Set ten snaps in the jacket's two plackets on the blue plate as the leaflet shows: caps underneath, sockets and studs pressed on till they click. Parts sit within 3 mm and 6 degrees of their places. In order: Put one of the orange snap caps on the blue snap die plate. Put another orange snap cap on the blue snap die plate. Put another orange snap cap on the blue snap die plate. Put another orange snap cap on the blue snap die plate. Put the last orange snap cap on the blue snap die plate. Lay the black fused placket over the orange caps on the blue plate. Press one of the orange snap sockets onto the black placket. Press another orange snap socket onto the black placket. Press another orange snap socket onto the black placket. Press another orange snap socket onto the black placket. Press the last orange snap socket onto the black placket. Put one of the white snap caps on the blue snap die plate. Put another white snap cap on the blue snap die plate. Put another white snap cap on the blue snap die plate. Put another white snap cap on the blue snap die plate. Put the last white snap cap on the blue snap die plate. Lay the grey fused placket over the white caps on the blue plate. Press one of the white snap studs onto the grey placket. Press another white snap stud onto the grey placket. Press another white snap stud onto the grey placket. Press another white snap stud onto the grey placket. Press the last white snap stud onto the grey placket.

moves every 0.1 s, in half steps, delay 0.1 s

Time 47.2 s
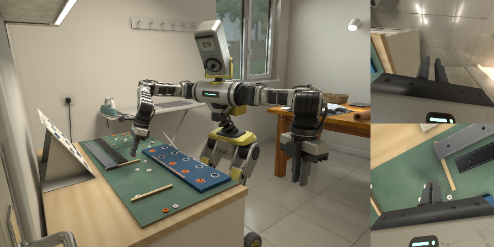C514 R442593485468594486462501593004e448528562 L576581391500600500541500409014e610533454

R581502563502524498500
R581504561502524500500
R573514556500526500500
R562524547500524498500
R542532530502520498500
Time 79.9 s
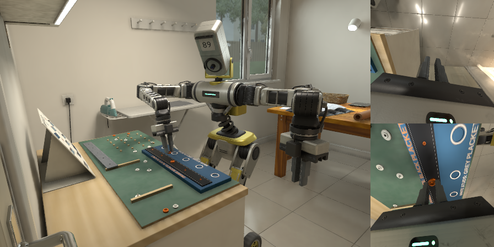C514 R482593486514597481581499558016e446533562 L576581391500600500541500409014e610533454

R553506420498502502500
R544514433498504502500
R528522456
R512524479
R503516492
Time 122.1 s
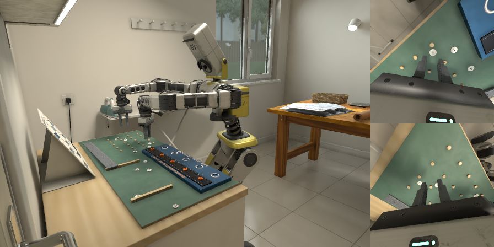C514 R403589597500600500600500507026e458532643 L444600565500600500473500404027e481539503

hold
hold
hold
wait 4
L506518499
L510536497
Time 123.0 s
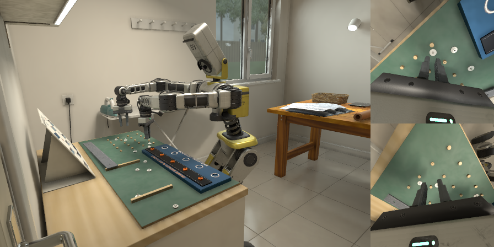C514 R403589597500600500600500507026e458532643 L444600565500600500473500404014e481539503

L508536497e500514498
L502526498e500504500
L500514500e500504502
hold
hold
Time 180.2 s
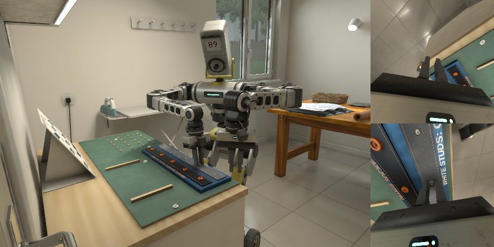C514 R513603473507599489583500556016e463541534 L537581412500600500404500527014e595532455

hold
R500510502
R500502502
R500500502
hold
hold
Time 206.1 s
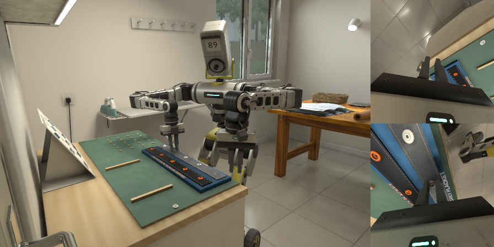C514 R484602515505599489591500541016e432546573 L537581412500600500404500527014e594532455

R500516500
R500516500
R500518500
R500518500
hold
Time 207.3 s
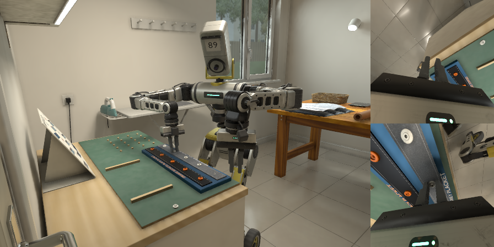C514 R485603515505599489591500541016e432547573 L537581412500600500404500527014e595532455

L466480499494504501500
L440484499490506503500
L422494497488506503500
L412500496488506503500
R500496500 L410502496488506505500
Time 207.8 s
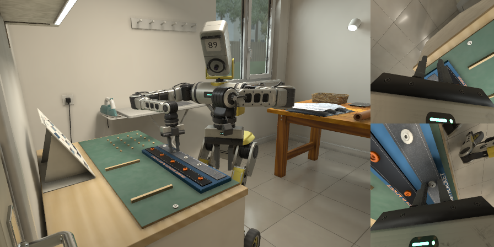C514 R485603515505599489591500541026e432547573 L526578411498600494405500531027e586531455

R500478500502500502500 L410502496488506505500
R500456500506500503500 L412502496488506505500
R498444500510500503500 L412508498488508505500
R494444501514500505500 L418522497486508505500
R486458503512500505500 L434548496488506505500
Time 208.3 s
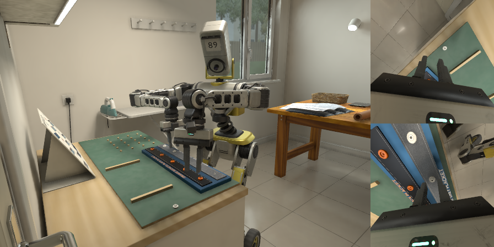C514 R484595515503600493591500541026e433542571 L502579410493598483407500536027e565531460

R481476506510500505500 L454570496487506507500e477530508
R486490505 L472576498487506507500
L484570499487506507500
L492556499490506505500
L496538500492504503500
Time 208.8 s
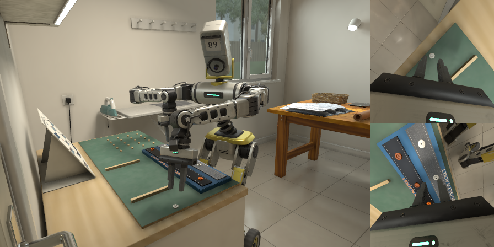C514 R481588516500600500591500541026e433538570 L490595410487595472409500542027e559539462

R500500500 L500518500496502502500
hold
hold
hold
hold
L499518494
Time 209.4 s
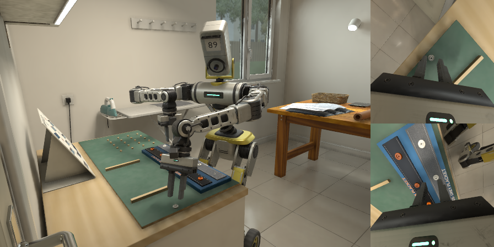C514 R481589516500600500591500541026e433538570 L489601410485594469410500544027e560542461

L497534488
L497536492
L498524496
L498512500
hold
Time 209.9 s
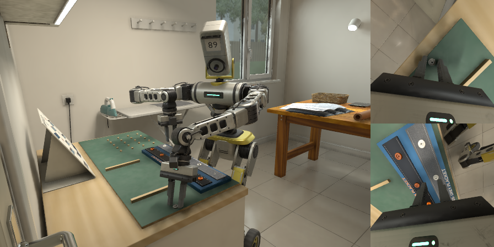C514 R481588516500600500591500541026e433538570 L489607408485594469410500544027e557546463

hold
L502500500500500500473
hold
hold
hold
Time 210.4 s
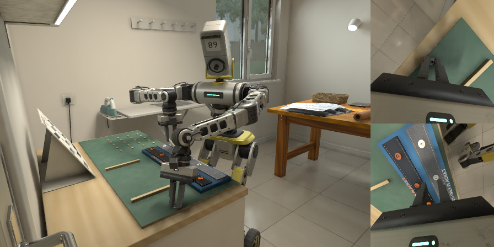C514 R481589516500600500591500541026e433538570 L489608408485594469410500544016e558546463

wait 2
L500476500
L502452502
L516436519e542456478
L534436543
L555456563
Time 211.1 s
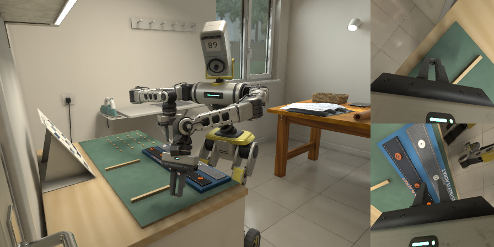C514 R481589516500600500591500541026e433539570 L491597411485594469410500544016e562541461

L564480576
L567498580
L569502582
L569502582
L569500582e568488500
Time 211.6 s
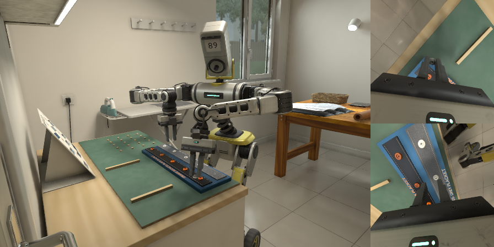C514 R481589516500600500591500541026e433539570 L508593431485594469410500544016e586535455

Re500492500 L567500582
L567504580
L560510571
L551520561
L533526541
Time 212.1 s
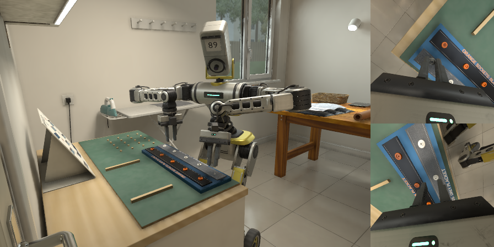C514 R481589516500600500591500541026e433538570 L525594452485594469410500544016e603533456

L516526521
L505516506
L502506502
hold
hold
hold
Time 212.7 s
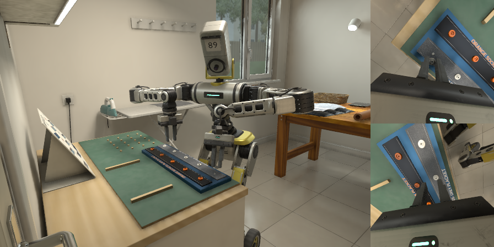C514 R481589516500600500591500541026e433538570 L528598456485594469410500544016e606535456

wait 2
L491504483
L484506471
L488510477
L497512492
L500514500
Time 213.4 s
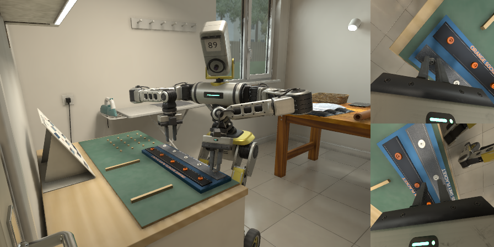C514 R481589516500600500591500541026e433538570 L526600452485594470410500544016e604536456

L500514500
L500514500
L500514498
L500516500
L500520498
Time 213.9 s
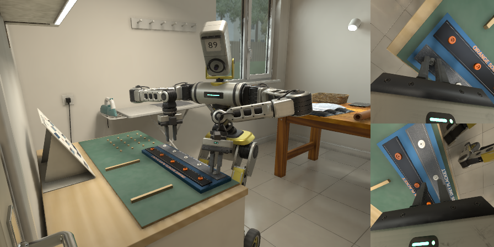C514 R481588516500600499591500541026e433538570 L526602452485594469410500544016e604538456

hold
L502516498
L502508500
L502500500
L502500500
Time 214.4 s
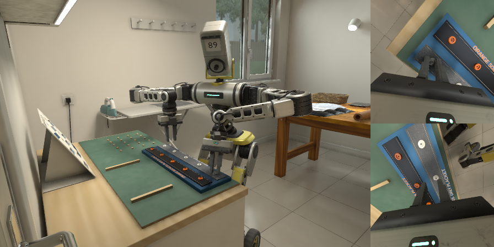C514 R481589516500600500591500541026e433538570 L526602452485594469410500544016e604538456

L502500500
hold
hold
R500484500500500500540 L500500500500500500511
R500464504500500500540
R501444510500500500540
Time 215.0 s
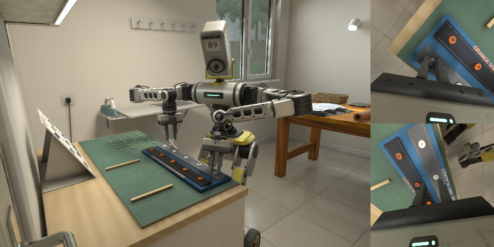C514 R481586516500600500591500541045e433537570 L526602452485594469410500544027e604538456

R502436520500500500520
R503444538
R503462554 L500496500
R504486552 L500476502502500498500
R503500540502500500500 L500454502506500497500
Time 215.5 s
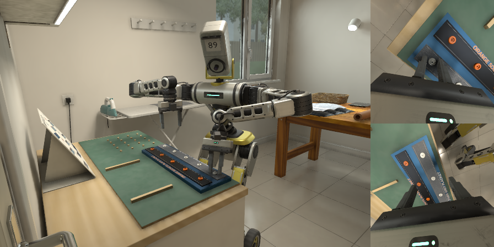C514 R482573525500600499591501541080e432531575 L526602452485594470410500544027e604538456

R500504522 L502434500515500493500
R499502508 L506422501519500492500
L510416503521500490500
L516418505521500488540
L531430511523500488540e510472505
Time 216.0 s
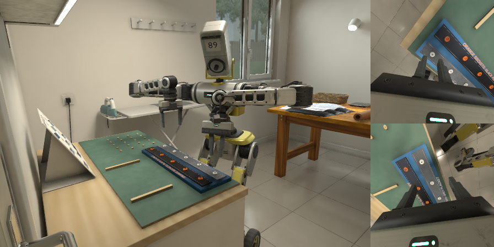C514 R482573529500600500591500541080e431531579 L528582452492598484410500544027e604531456

L547448516521500490540e525478508
L549474516517500491514
L541496514513500493500
L523504508
L510504503
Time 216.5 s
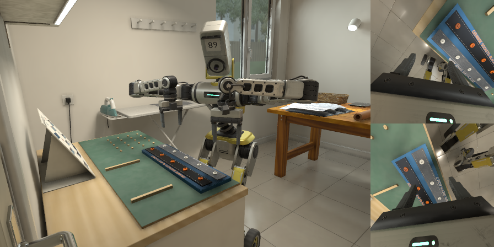C514 R482573529500600500591500541080e431531579 L539573456500600499410500544081e610527458

hold
hold
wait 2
L498500500502500500500
hold
L500500500500500500500
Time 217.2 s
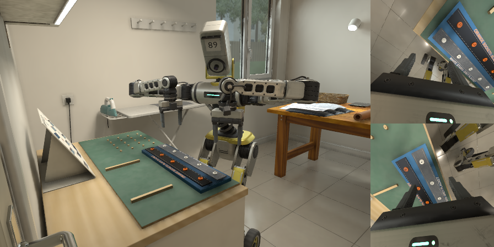C514 R482573529500600500591500541080e431531579 L539574456500600500410500544081e611527458

hold
hold
hold
hold
hold
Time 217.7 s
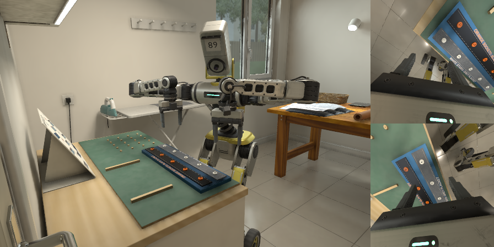C514 R482573529500600500591500541080e431531579 L539574456500600500410500544081e611527458

hold
hold
hold
hold
hold
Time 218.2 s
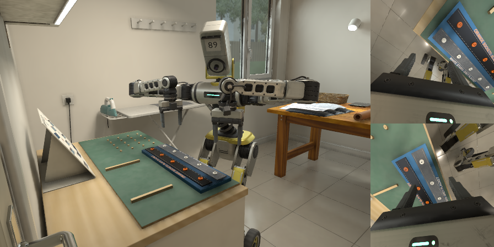C514 R482573529500600500591500541080e431531579 L539574456500600500410500544081e611527458

done
